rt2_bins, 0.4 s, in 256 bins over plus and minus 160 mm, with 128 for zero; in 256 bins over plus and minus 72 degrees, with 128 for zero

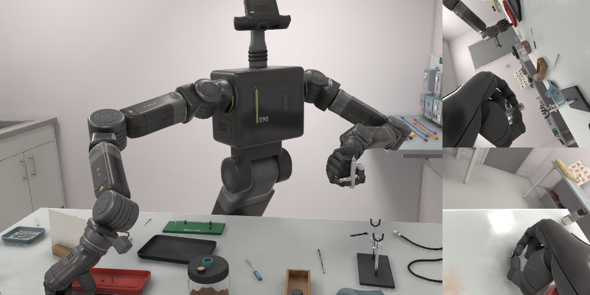R 349 -737 0, -1 -7 -100, -1 -100 7, 0, tips 18 36 106, 19 53 107, 7 44 69, -10 41 60, -21 40 55. L 445 -45 150, 90 -33 -29, 35 94 1, 0, tips 18 -35 106, 19 -55 108, 7 -45 62, -11 -43 55, -23 -42 51. Base. Camera 1106 -824 502, -83 50 -24, 52 85 -4

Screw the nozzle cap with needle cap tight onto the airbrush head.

0 123 153 161 128 128 138 254 128 128 128 128 128 128 128 128 128 128 128 128 128 128 128 128 128 128 128 128 128 255 128 128 128 128 128 128 128 128 128 128 128 128 128 128 128 128 128 128
